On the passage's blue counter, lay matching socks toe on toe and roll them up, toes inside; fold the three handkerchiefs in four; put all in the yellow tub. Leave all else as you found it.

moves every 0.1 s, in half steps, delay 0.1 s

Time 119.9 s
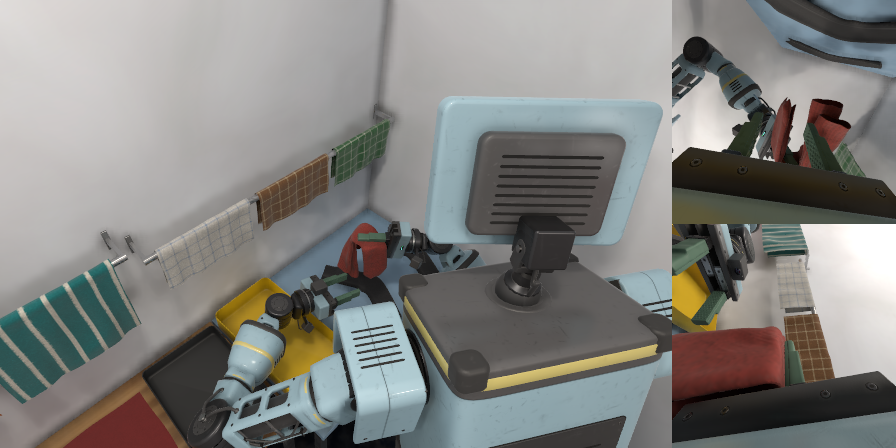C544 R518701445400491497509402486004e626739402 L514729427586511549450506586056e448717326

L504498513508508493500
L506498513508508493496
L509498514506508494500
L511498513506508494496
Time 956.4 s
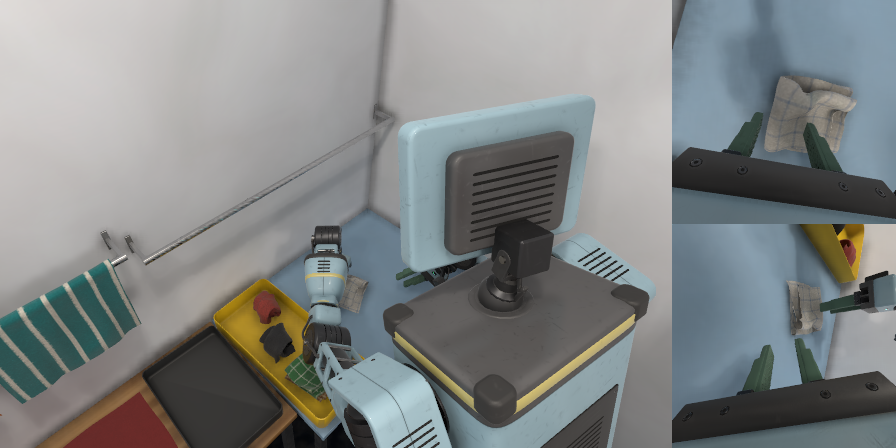C544 R555755453426567510434426510030e650748402 L502765458510599511588497453056e498721376

hold
L496510499498500501500
L491522499496500501496
L494526500
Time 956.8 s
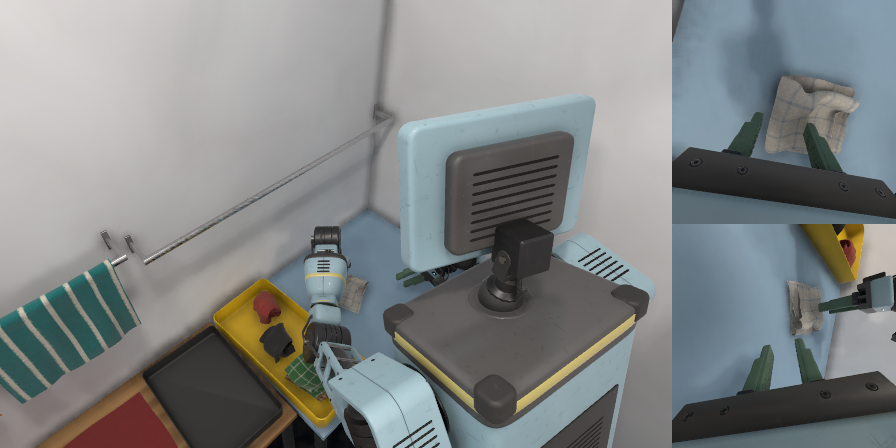C544 R555755453426567510434426510030e650748402 L502767458509599510588496453056e498721376

L500526500
L502526499
L500522500
L500516500
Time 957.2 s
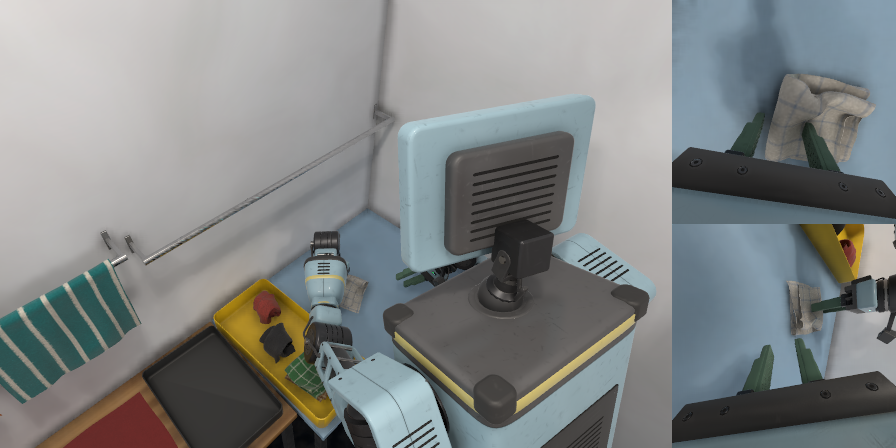C544 R555755453426567510434426510030e650748402 L501773458509599509588496453052e499721376

L500512500
hold
hold
hold
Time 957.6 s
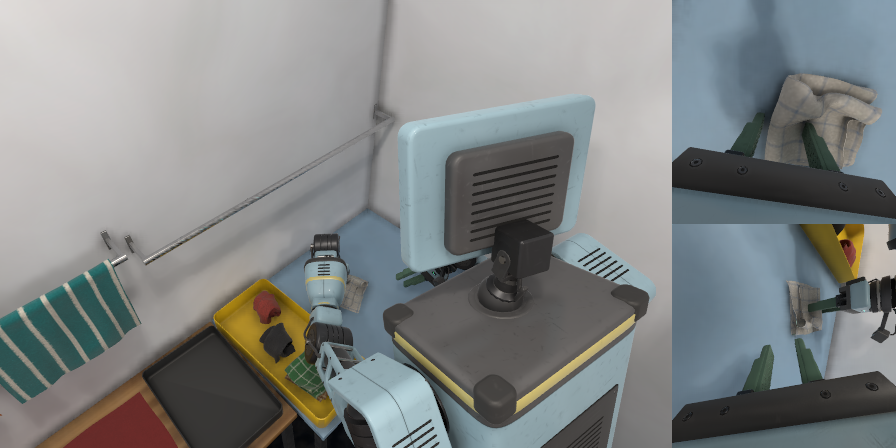C544 R555755453426567510434426510030e650748402 L501775458509599509588496453052e499721376

hold
L500504500
L500506500500500500495
L504506499
L504504499498500501495
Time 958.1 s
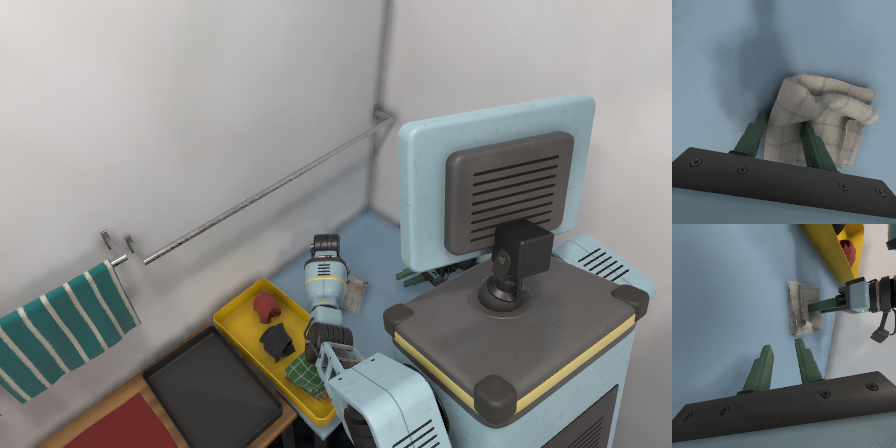C544 R555755453426567510434426510030e650748402 L501775458509599510588496453047e499721376

L506504498
L505504496500500500495
L505504496499500498500
L505504496499500498495
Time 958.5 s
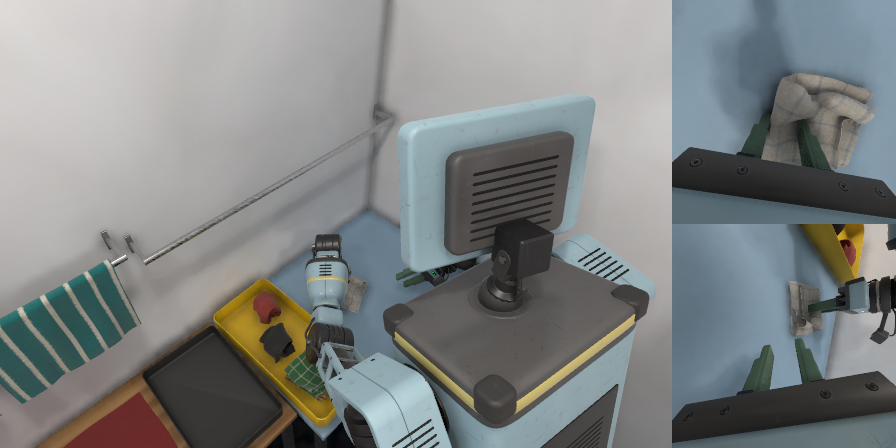C544 R555755453426567510434426510030e650748402 L503775458509599509588496453037e499722376

L507504496
L505504496499500498497
hold
hold
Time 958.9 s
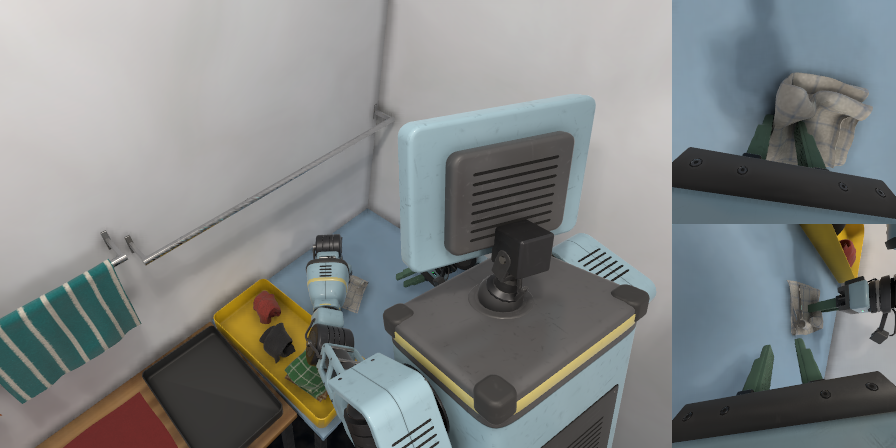C544 R555755453426567510434426510030e650748402 L504775457511599508588495453029e500722376

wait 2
L503504497501500502495
L507504496
L505504496500500500495
L505504496499500498500
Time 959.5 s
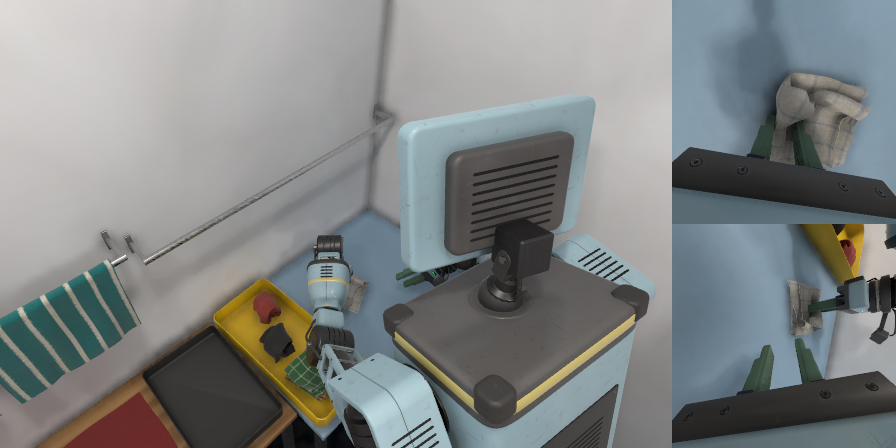C544 R555755453426567510434426510030e650748402 L504775457510599509588495453024e500723375

L505504496497500497495
L507504496
L507504496499500498495
L505504496499500498500
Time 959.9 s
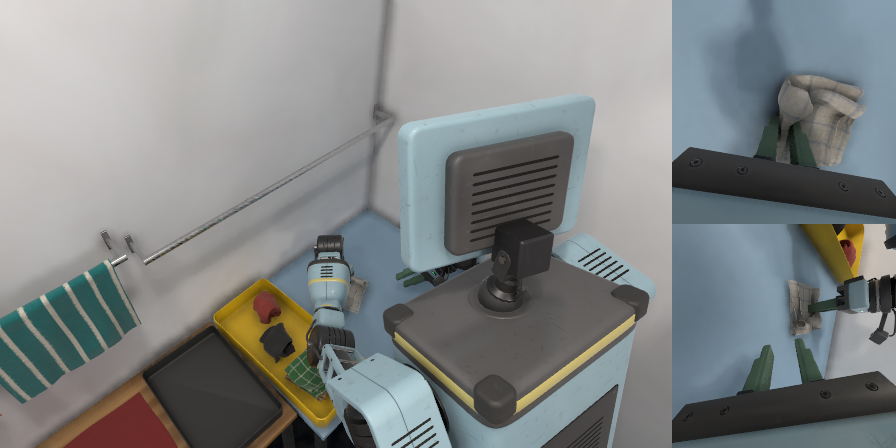C544 R555755453426567510434426510030e650748402 L505775457511599508588493453015e500723375

L504506494499500498497
L507504496
L505504496498500501497
hold
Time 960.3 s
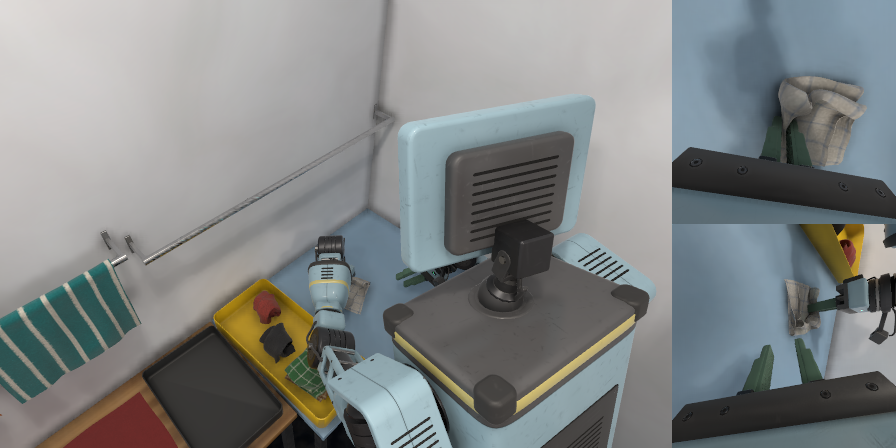C544 R555755453426567510434426510030e650748402 L507775456513599508588493453008e500724375

L499506498500500500497
hold
hold
hold
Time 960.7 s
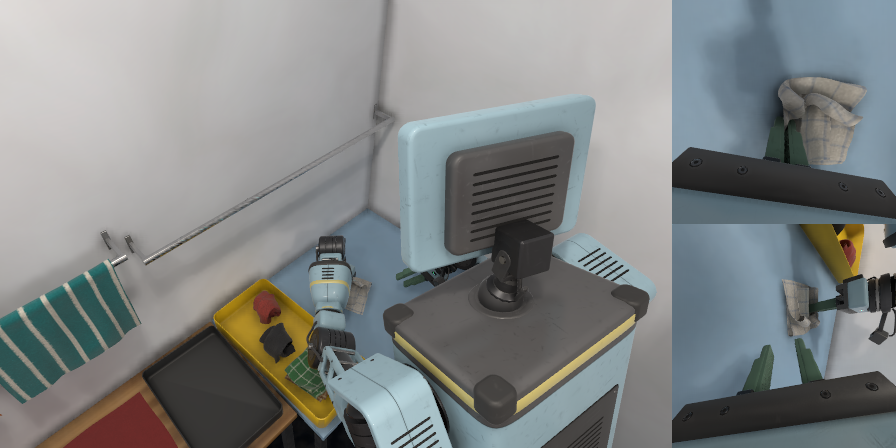C544 R555755453426567510434426510030e650748402 L507775456512599508588493453003e501724375

L499500498
L499496498497500499504
L500492500
L500488500499500498500
L500488500
L500486500501498497500
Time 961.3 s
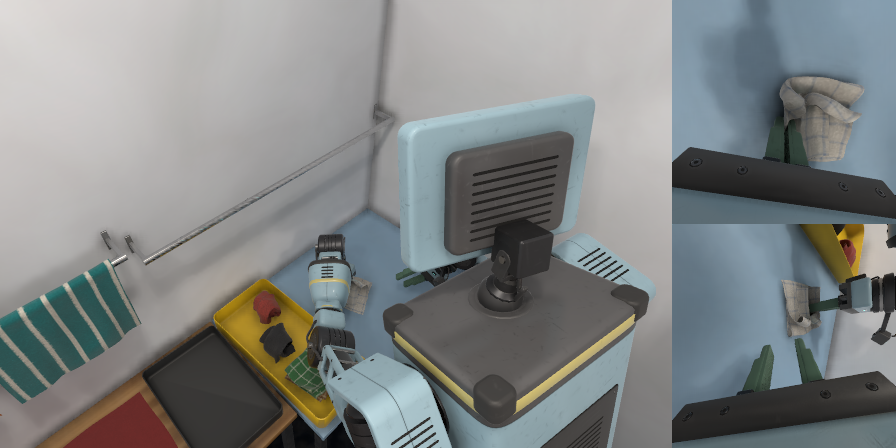C544 R555755453426567510434426510030e650748402 L507773456513599507588492453003e500724375

L502484499
L501486497501500497500
L502484499
L502482499501500497500
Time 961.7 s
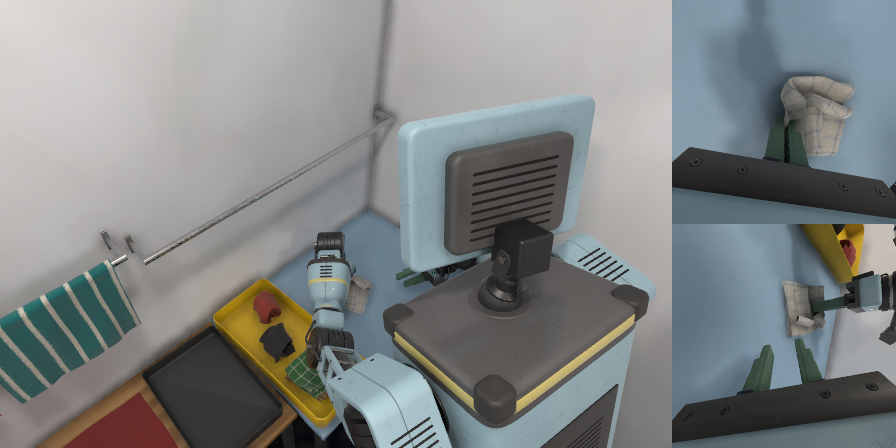C544 R555755453426567510434426510030e650748402 L507770455515599508588491453003e500724375

L502480499
L501482497501500497500
L502488499
hold
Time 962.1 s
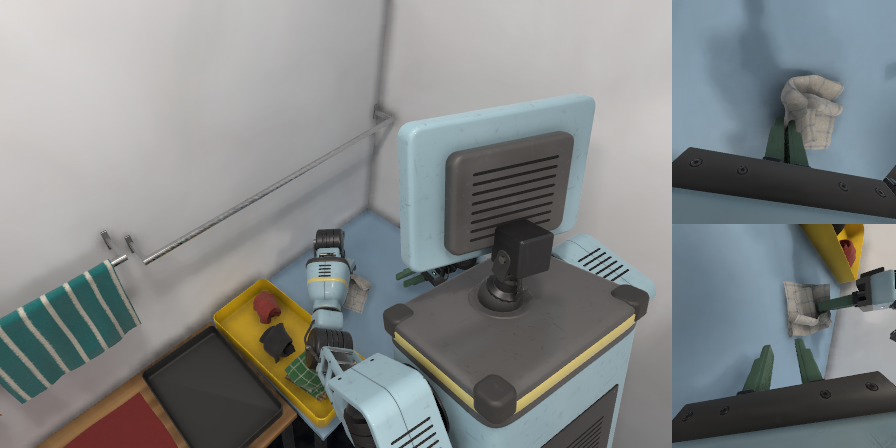C544 R555755453426567510434426510030e650748402 L507766455516598509588490453003e499724374

hold
hold
L504484499503502503500
L507468496506502506500
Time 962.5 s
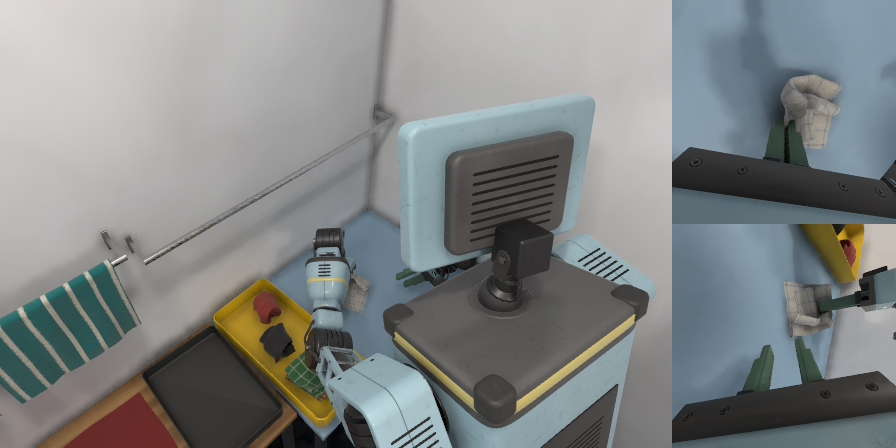C544 R555755453426567510434426510030e650748402 L507765455516598509588490453003e499724374

L509462495509502508500
L509464495509504508500
L508466493507504508500
L508468491507502508500
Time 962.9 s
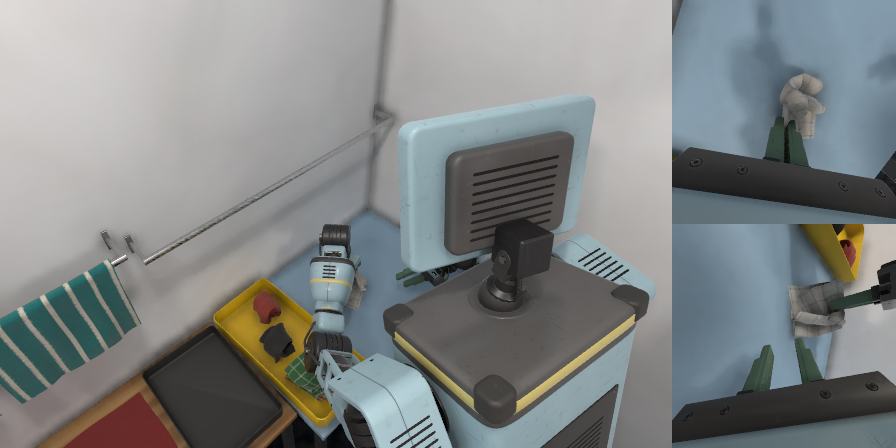C544 R555755453426567510434426510030e650748402 L509757454511598515587498451003e499725373

L508468491507504508500
L508468491506506506500
L508468491506506506500
L508470491506506506500
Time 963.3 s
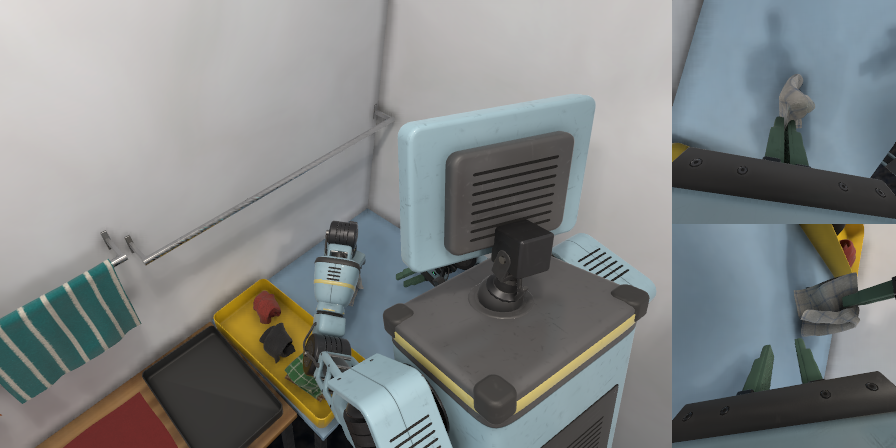C544 R555755453426567510434426510030e650748402 L511750452506598520585505448003e498726372

L508472491506506506500
L505472490508506506500
L504474488509506508500
L504476488506506506500
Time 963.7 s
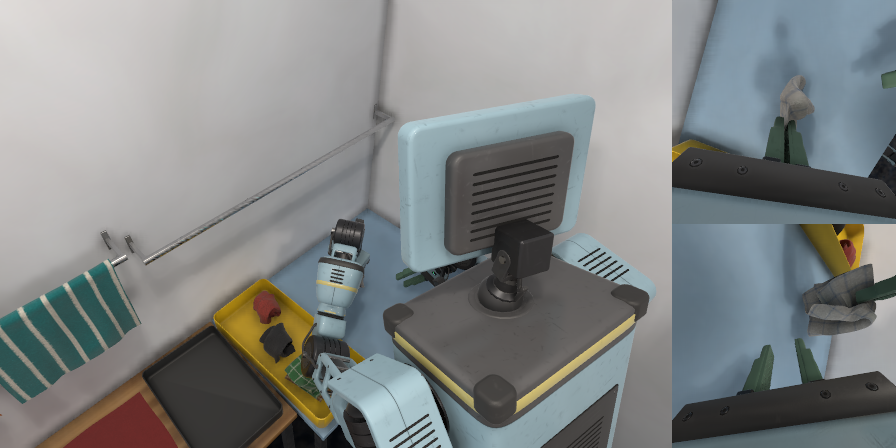C544 R555755453426567510434426510030e650748402 L512744450502597525583512445003e497727371

L504486494
L502494499501502502500
L500500500
hold
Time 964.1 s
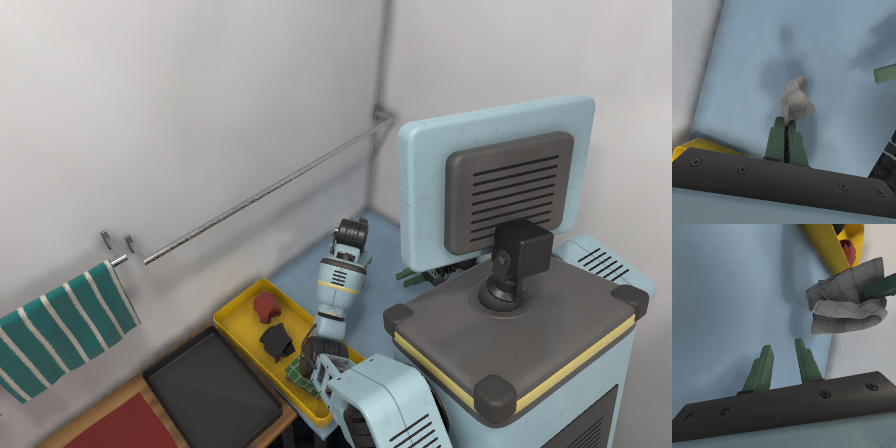C544 R555755453426567510434426510030e650748402 L513741449500596527581516443003e496727370

hold
hold
hold
hold
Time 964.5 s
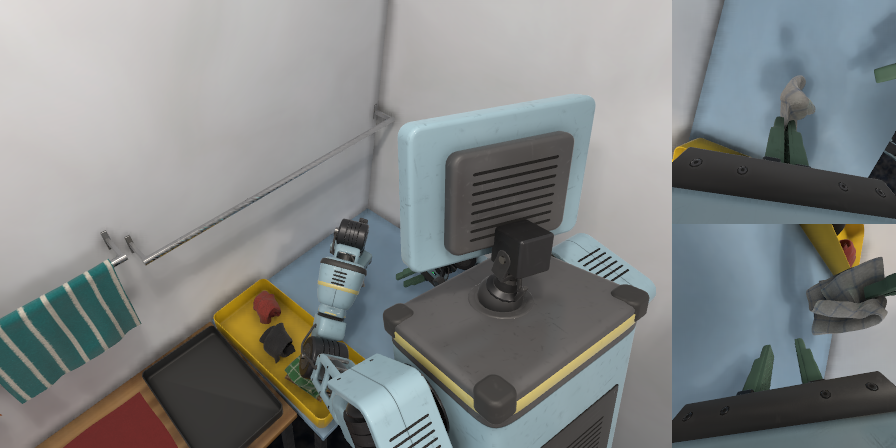C544 R555755453426567510434426510030e650748402 L513741449500596527581516443003e496727370

hold
hold
hold
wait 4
L501478491504502507500
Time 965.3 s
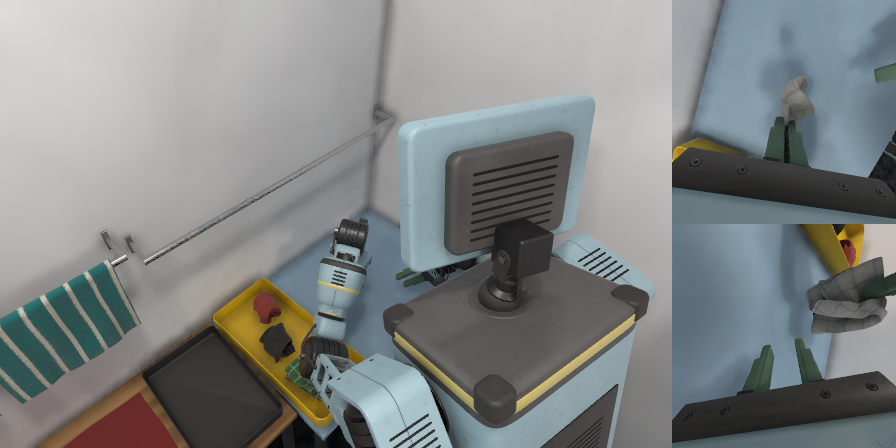C544 R555755453426567510434426510030e650748402 L513741449500596527581516443003e496727370

L502456482509504514500
L502448474510506518500
L499452471508506518500e453476499
L495458466508506518500e425460496
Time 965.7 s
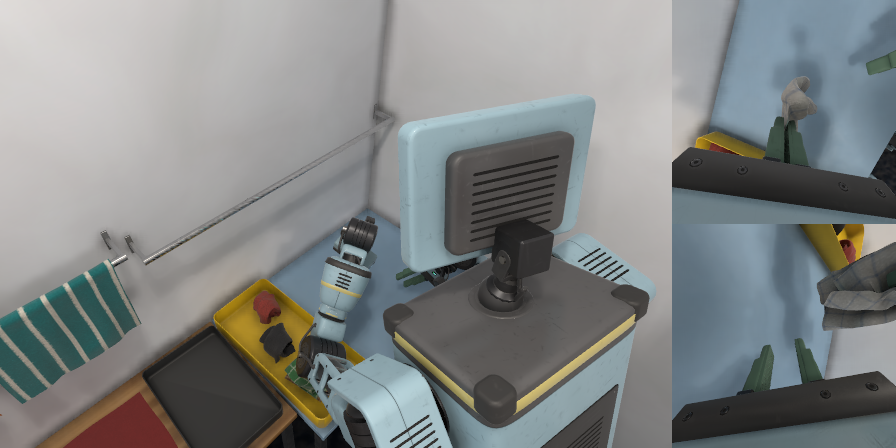C544 R555755453426567510434426510030e650748402 L513733445492594533577527442003e495727370

L491464461508506518500e418454494
L492474456508506516500e428460488
L491480455507506515500e436460486
L488486447501506508500e437458481
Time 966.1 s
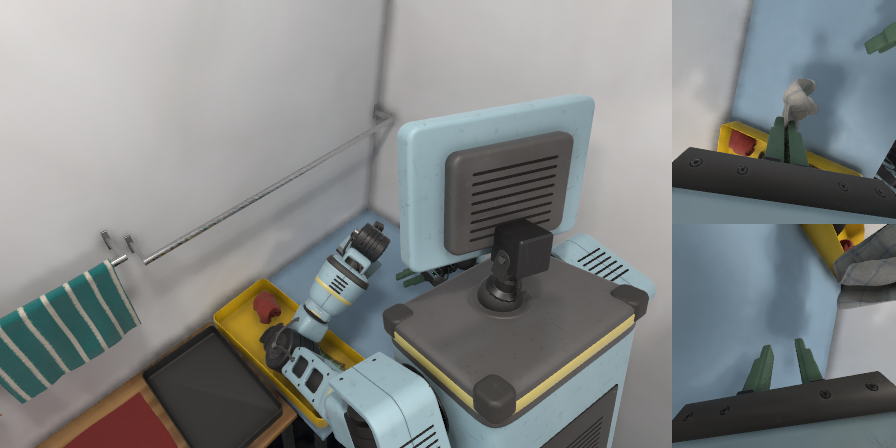C544 R555755453426567510434426510030e650748402 L512725437481590540570541441003e479718369

L483492438492504501500e437456477
L478492429486504496500e437458469
L474492422485504494500e438462460
L470496417487504494500e433458451
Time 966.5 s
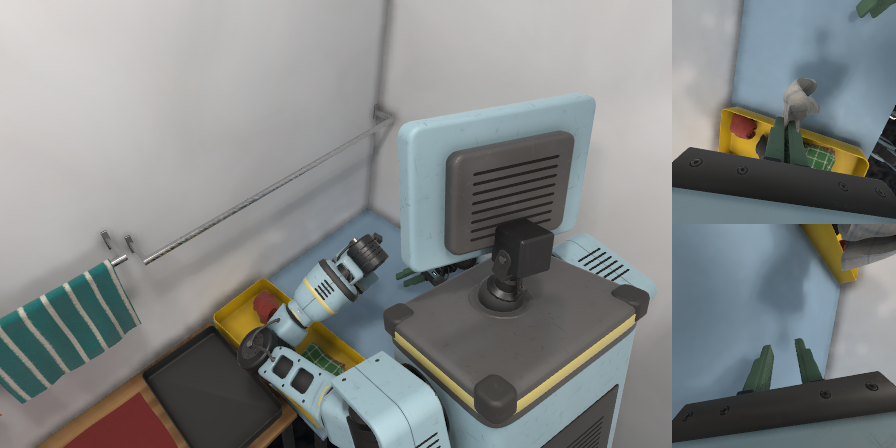C544 R555755453426567510434426510030e650748402 L508723423482591536567539437003e465709363

L469496415487504494500e431446445
L472496419485504494500e436442443
L476496424485502494500e447442444
L479502431483500493500e455444448
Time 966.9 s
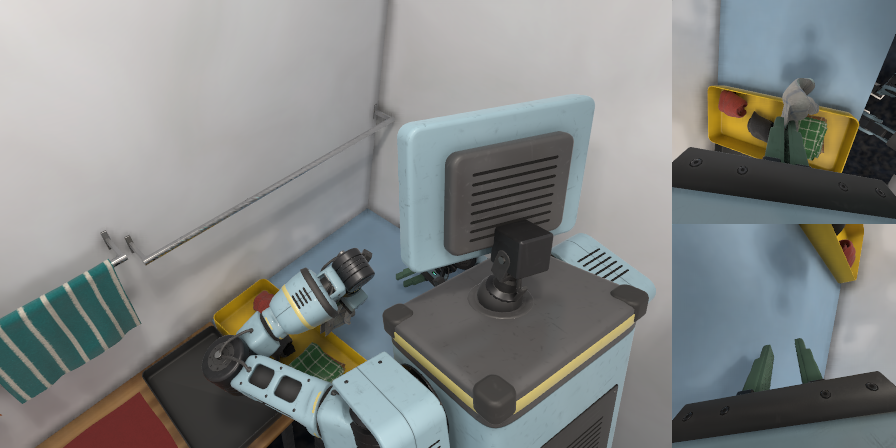C544 R555755453426567510434425509030e650748402 L502722405486595528567530432003e451699352

L480504435481500494500e462446452
L483506436479500494500e467448454
L483508436478498493500e473452452
L485512442478498493500e478462455
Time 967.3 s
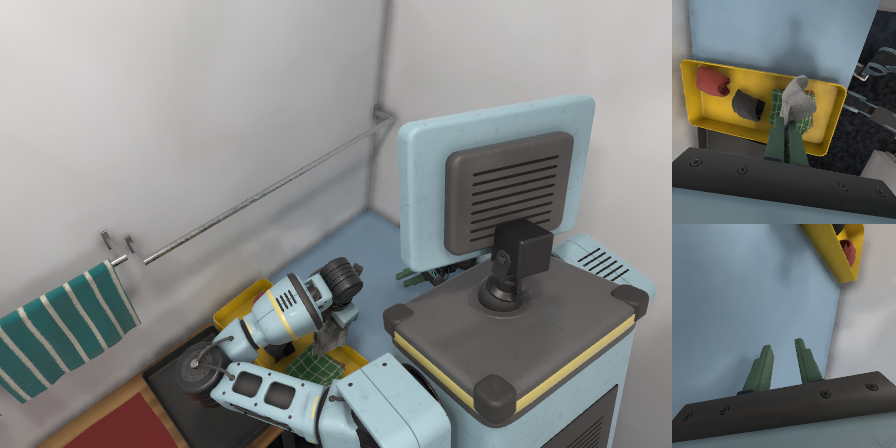C544 R555755453426567510434426510030e650748402 L498723391490598515568518429003e443687341

L486514448479498494500e486482465
L492516458479500494500e494498477
L497518467481500494500
L503518478485500492500
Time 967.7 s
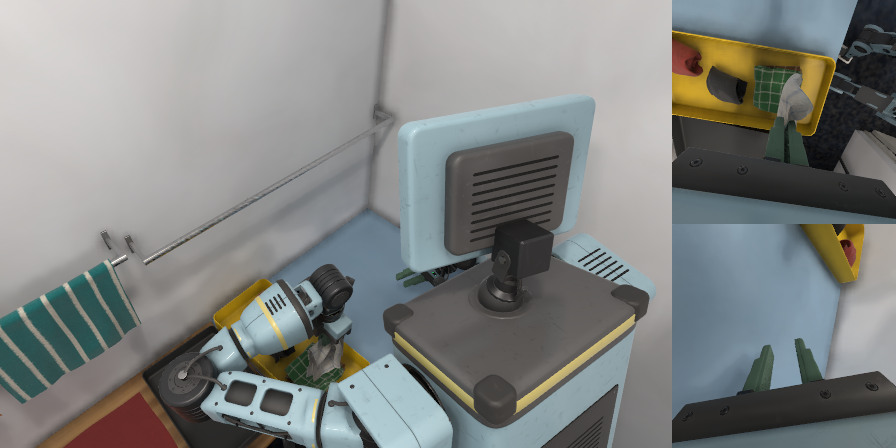C544 R555755453426567510434426510030e650748402 L496726381495600500569503428003e440683333

L505524484487500492500
L506526487489500491500
L505528490490500491500
L504528492493500492500
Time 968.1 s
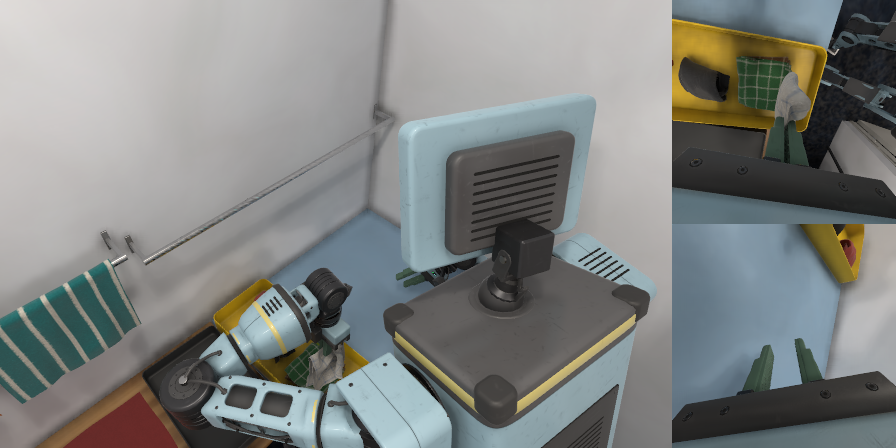C544 R555755453426567510434426510030e651748402 L497731377501600491569492428003e440686331

L503528495493500492500
L501518497
hold
L501500502
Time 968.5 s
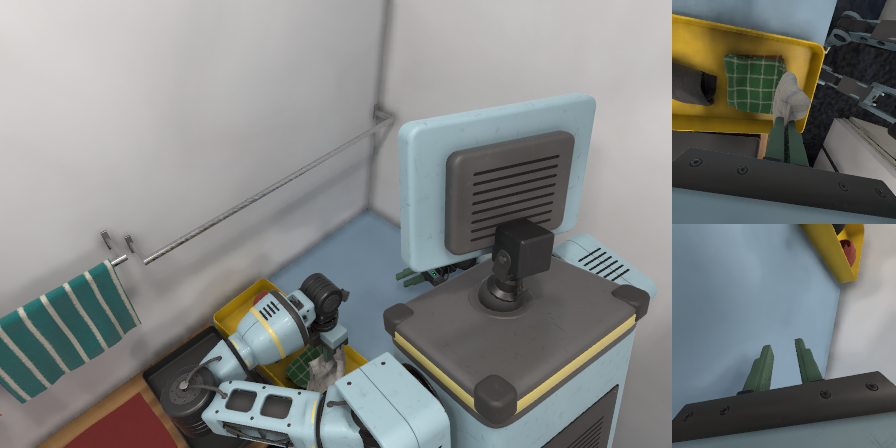C544 R555755453426567510434426510030e650748402 L497736376506599487568486428003e440689330

hold
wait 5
L497512503497500497500
L494524506494500496500
L491528510494500496500
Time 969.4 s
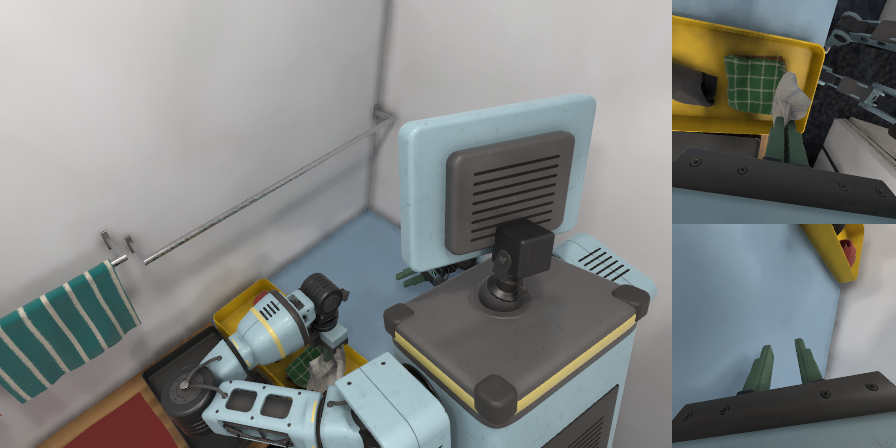C544 R555755453426567510434426510030e650748402 L497737377506599486568486429003e440689330

L487526513496500495500
L486524515496500495500
L484522516497500497500
L485520518497500497500
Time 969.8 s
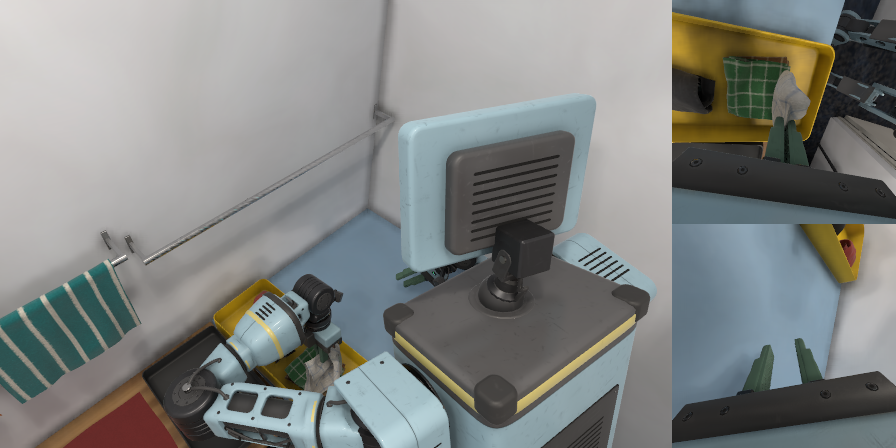C544 R555755453426567510434426510030e650748402 L495743379510598482568480429003e441692329

L483520518497500497500
L483520518497500497500
L483520518497500497500
L482520517499498496500
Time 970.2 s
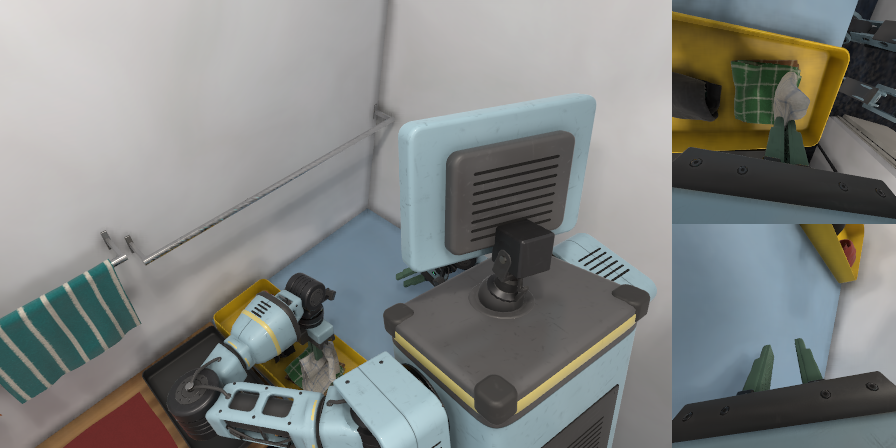C544 R555755453426567510434426510030e650748402 L491747383512597480567477430003e441693330

L484522516501498496500
L486524515501498496500
L488524515501500496500
L487522513503500495500
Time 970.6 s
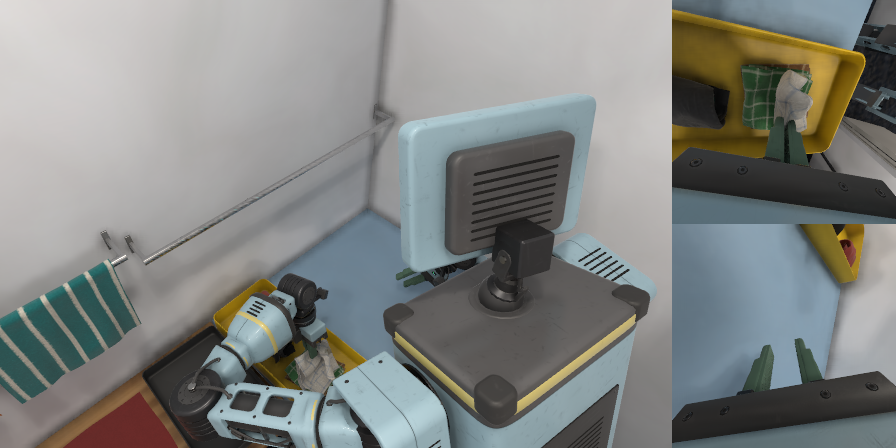C544 R555755453426567510434426510030e650748402 L488751386515597480567475430003e442695331

L489522512503498495500
L491522510501498496500
L492522509
L494520506
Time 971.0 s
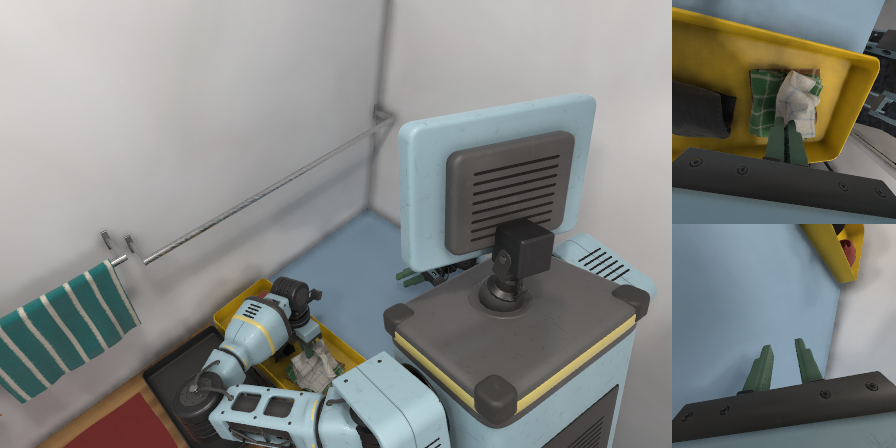C544 R555755453426567510434426510030e650748402 L485757389519596480567473431003e443697330

L496520506
L496520506e500500506
L497518503
L499510503
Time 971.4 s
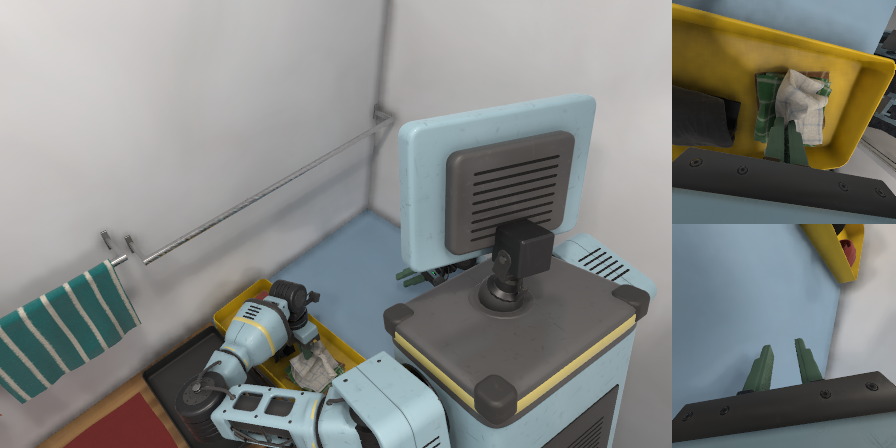C544 R555755453426567510434426510030e650748402 L484761390519596480567472431003e443698331

hold
L500500500
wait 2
L497502503497500499500
L494504508497500497500
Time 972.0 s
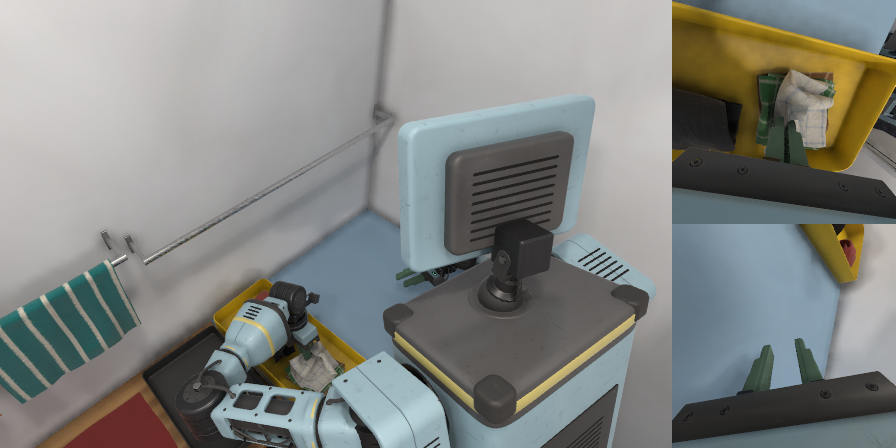C544 R555755453426567510434426510030e650748402 L484763391519596480567473431003e443698332

L494506508496500495500
L494508508494500496500
L494508506494500496500
L496508506496500495500
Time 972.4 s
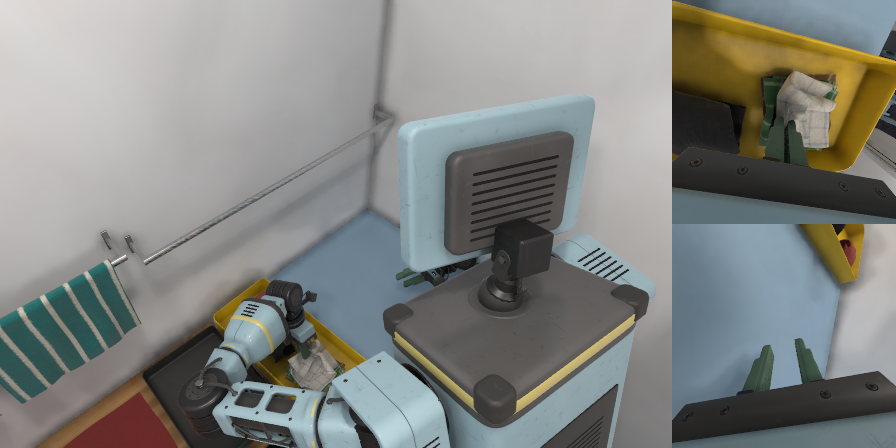C544 R555755453426567510434426510030e650748402 L483764392522595477566468432003e444699334

L496508506497500497500
L497508503497500497500
L497508503497500497500
L497510503497500497500
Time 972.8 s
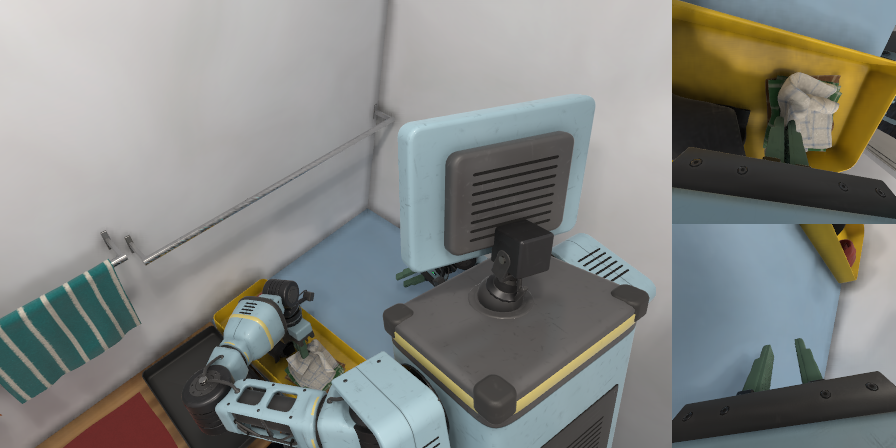C544 R555755453426567510434426510030e650748402 L482766393525594475565465433003e445700335

hold
hold
hold
L497500503500500500510
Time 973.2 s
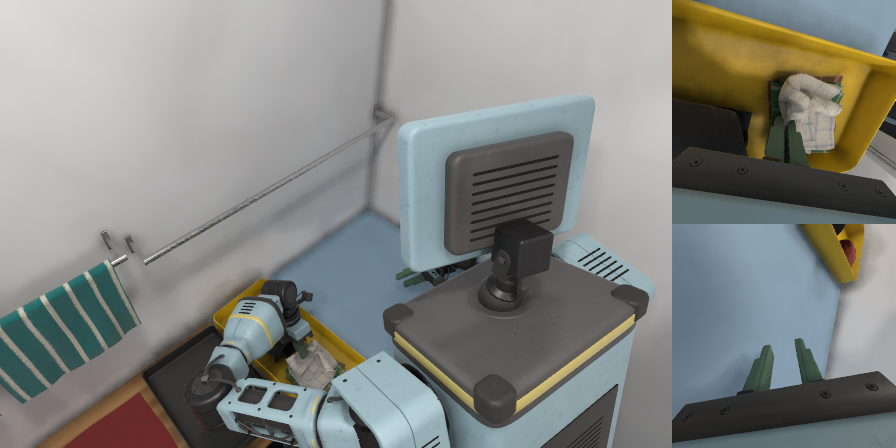C544 R555755453426567510434426510030e650748402 L481767394526593473564463433003e445701336

L494502506500500500515
L494502506
L494500506500500500505
L496496506
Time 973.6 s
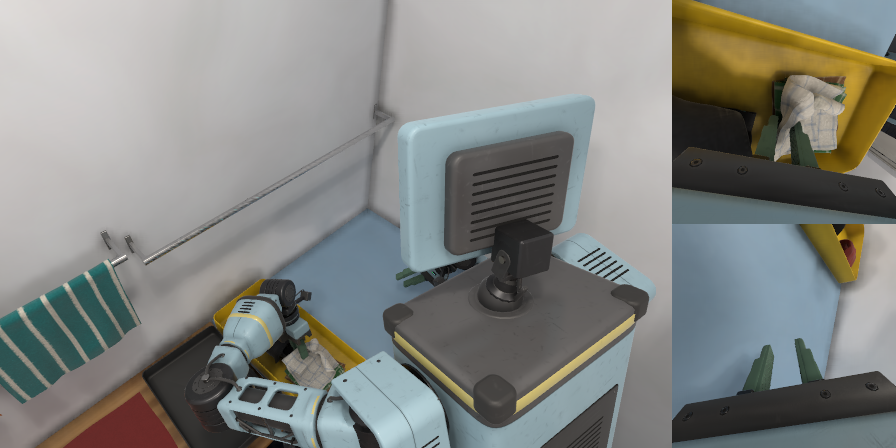C544 R555755453426567510434426510030e650748402 L480767395526593473564463433023e446701337

L496492506500500500505
L495486504
L495482504
L495482504501500502500
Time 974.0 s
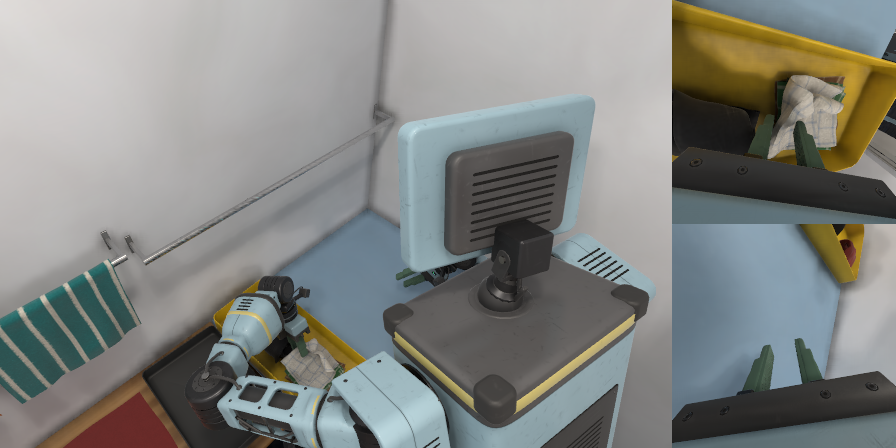C544 R555755453426567510434426510030e650748402 L479765396526593473564463433028e445700337

L496482506504500505500
L496480506506500504500
L495478504506500504500
L497478503504500505500
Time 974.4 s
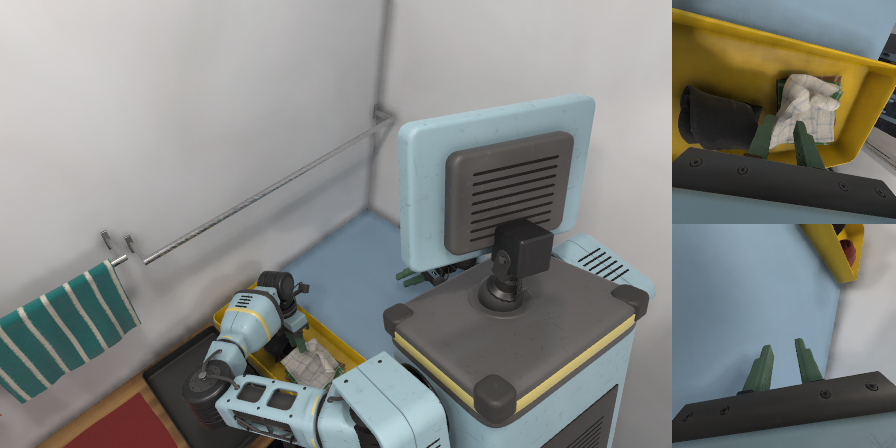C544 R555755453426567510434426510030e650748402 L478761397524594476565466432028e445698337

L497476503504500505503
L497474503506500504500
L497474503506500504500
L498484501
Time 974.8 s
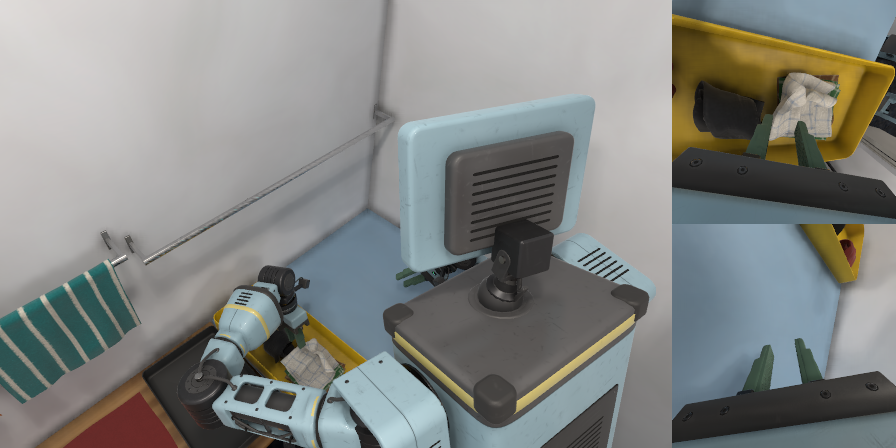C544 R555755453426567510434426510030e650748402 L477755398520596480567471431031e443696336

hold
L500500500
hold
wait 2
L509502489504500505494
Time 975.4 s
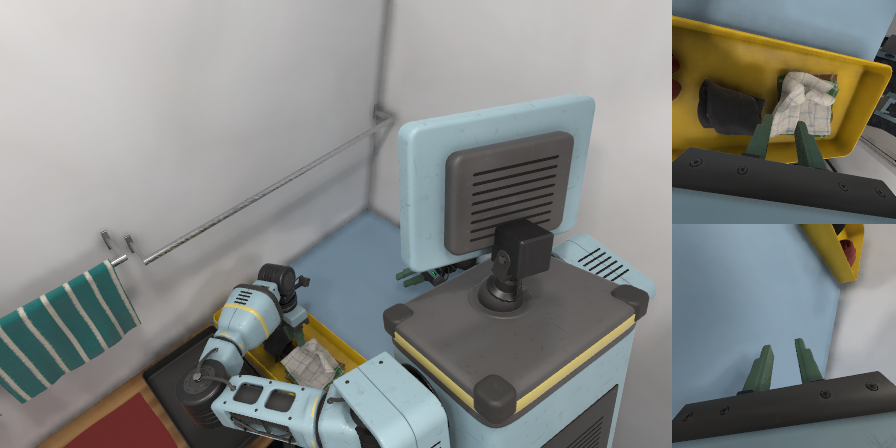C544 R555755453426567510434426510030e650748402 L477754398520596480567472431031e443695336

L517506475507500508500
L519508468510500509494
L517510469509500508500
L516512471509500508495
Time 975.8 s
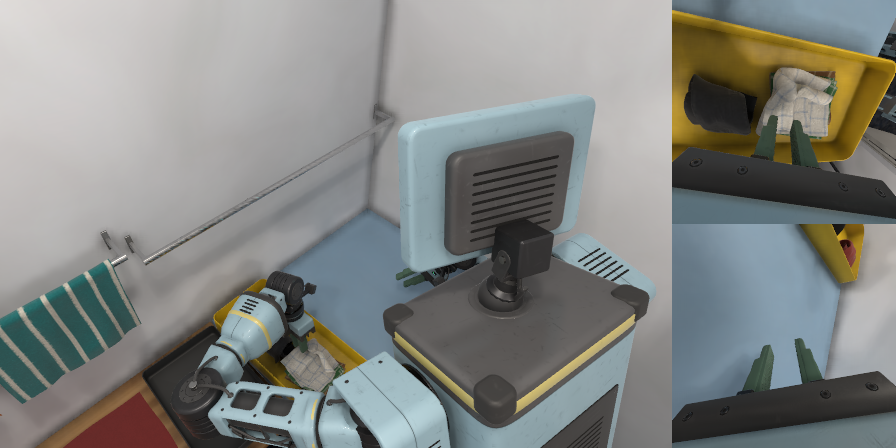C544 R555755453426567510434426510030e650748402 L480755394515598484568479430019e442695332

L516514473510500509500
L517514475510500509495
L517514475509500508500e495498480
L515518476509500508500
